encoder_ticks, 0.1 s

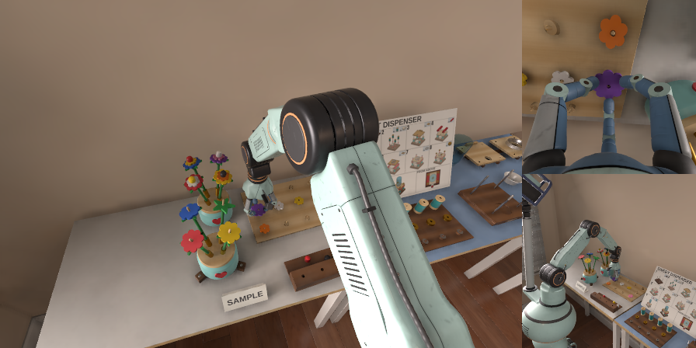R joints -6 43 89 -1 40 -59, 543 55 845, 0 0 -100, 42 91 0, 37, tips 0 -25 146, 23 13 146, -24 13 146. Torso joints 281. Base. Head -16 46. Camera 51 188 1533, 67 -19 -72, -28 -96 0
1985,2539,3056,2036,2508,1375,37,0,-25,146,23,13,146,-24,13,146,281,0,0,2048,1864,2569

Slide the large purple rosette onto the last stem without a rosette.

1987,2481,3083,2055,2546,1369,22,0,-18,143,13,8,142,-14,7,142,281,0,0,2048,1864,2568
